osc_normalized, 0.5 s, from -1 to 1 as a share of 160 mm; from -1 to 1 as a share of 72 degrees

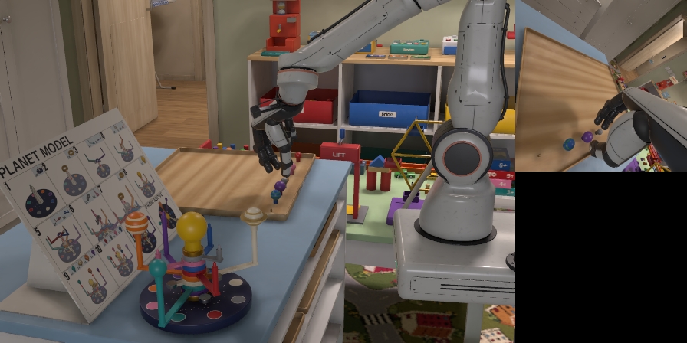R 463 -161 79, -16 -12 -98, 64 -77 -1, 35, tips 21 38 176, 33 95 178, 9 95 178, -14 57 94, -30 55 85. Base. Camera 268 1311 590, 16 -93 -33, -99 -16 -2

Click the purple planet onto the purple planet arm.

[0.001, 0.005, -0.226, -0.002, -0.001, 0.000, 0.48, 0.000, 0.000, 0.000, 0.000, 0.000, 0.000, 0.000, 0.000, 0.000, 0.000, 0.000, 0.000, 0.000, 0.000, 0.000, 0.000, 0.000, 0.000]
